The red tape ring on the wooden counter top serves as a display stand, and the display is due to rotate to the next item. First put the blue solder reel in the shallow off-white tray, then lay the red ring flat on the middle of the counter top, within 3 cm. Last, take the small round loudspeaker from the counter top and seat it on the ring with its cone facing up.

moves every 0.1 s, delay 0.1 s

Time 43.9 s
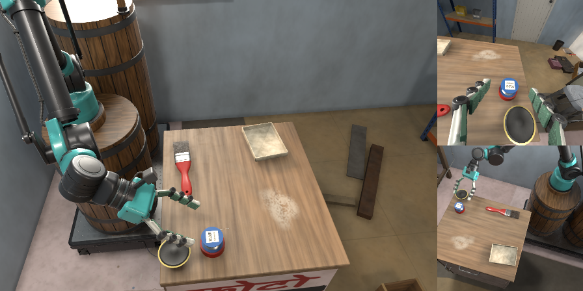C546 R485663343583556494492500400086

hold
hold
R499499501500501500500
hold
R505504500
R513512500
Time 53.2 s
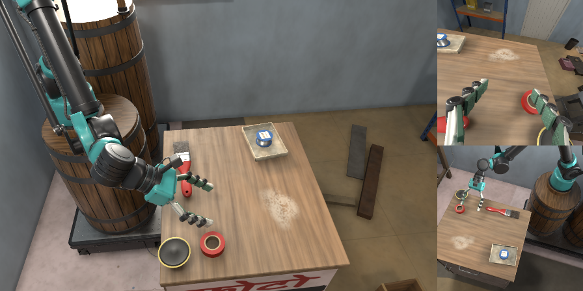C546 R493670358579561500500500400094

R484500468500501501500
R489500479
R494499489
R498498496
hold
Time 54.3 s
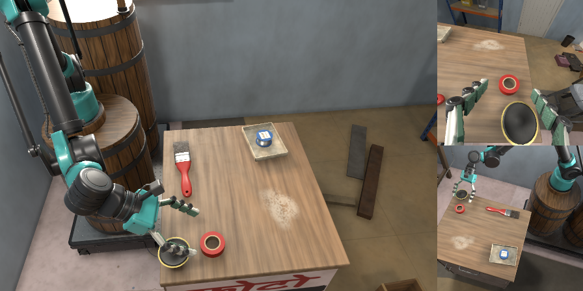C546 R486671343579562499499500400094

R520520501
R520521501
R516516500
R512511501
R505505501
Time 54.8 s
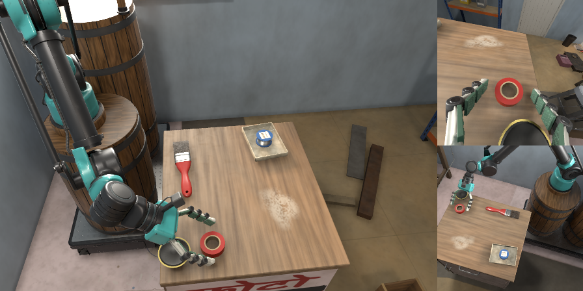C546 R496682342579562499499500400094

hold
hold
hold
R500498501500500500460
R500498501500500500460
R499498501500500500460
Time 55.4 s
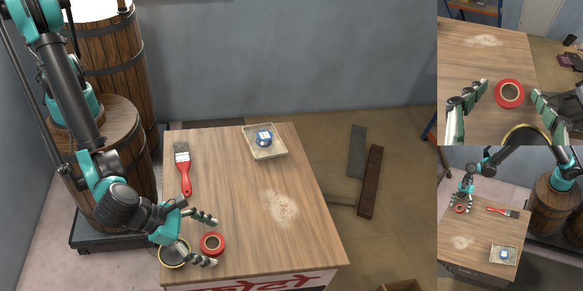C546 R497683342579562499499500400094

R499498501500500500460
R499498501500500500466
hold
hold
hold
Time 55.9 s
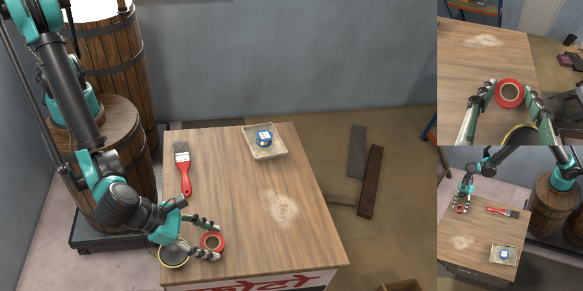C546 R497683342578562499499500400060

hold
hold
R501485505499501500500
R504473511499502500500
R510472525500504500500
R516478538500505499500
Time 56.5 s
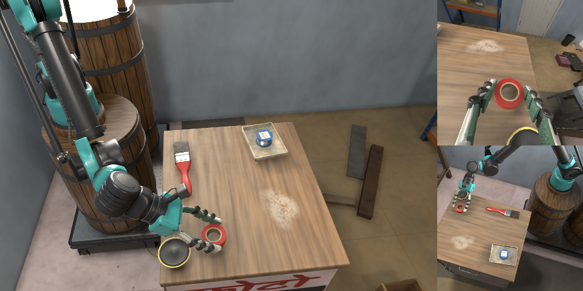C546 R498676346578562497496500400060

R518487546500506499500
R519494548500506499500
R519497548500506500500
R519498548500506500500
R518501547500505500500
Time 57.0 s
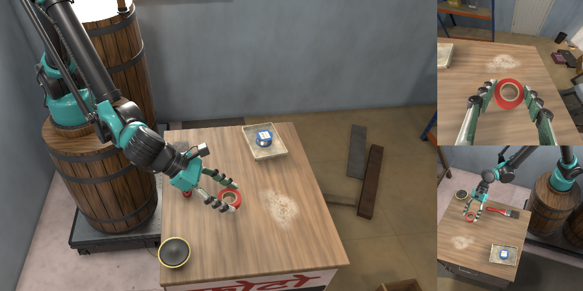C546 R510672373577562487483500401060

R517504545500505500500
R514508536500504500500
R509511524500503500500
R504510512
R501506505501500500500
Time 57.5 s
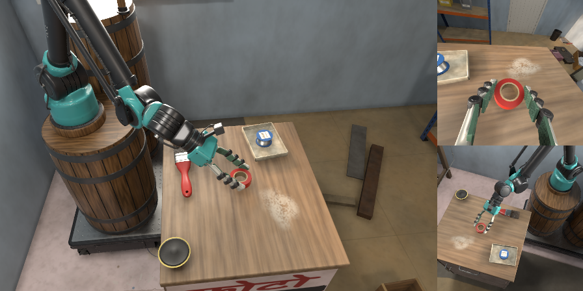C546 R517676390576562481476499403060

R500502501
hold
hold
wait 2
R498505501
R498511501
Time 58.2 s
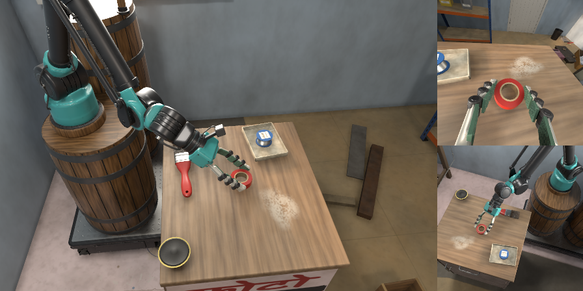C546 R517678390576562482477500403060

R499511501
R499508501
hold
R499500500
hold
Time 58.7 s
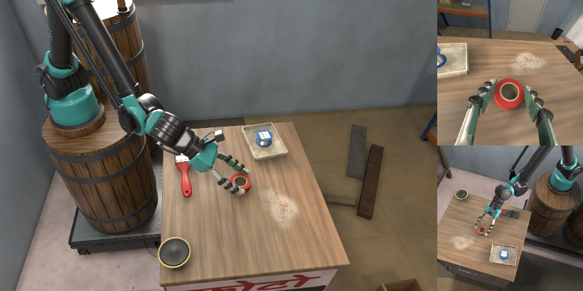C546 R517683390576562482477500403060

hold
R500499500500500500527
hold
hold
hold
hold
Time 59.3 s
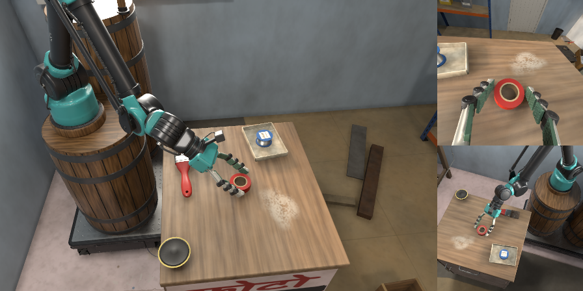C546 R517683390576562482477500403084

hold
hold
hold
R491488501
R482477500500501500500
R473472494499502499500
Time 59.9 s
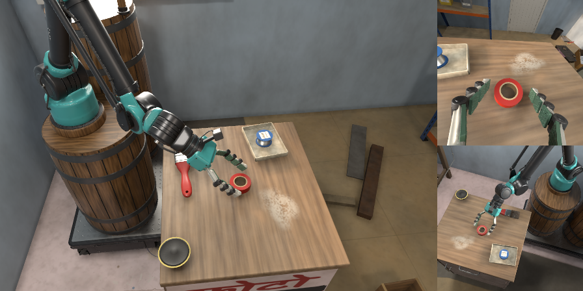C546 R515680390576562482476500403087

R468472486499504499523
R466478478500506499500
R466486471499507499500
R467493466499508498500
R468497464499509498500
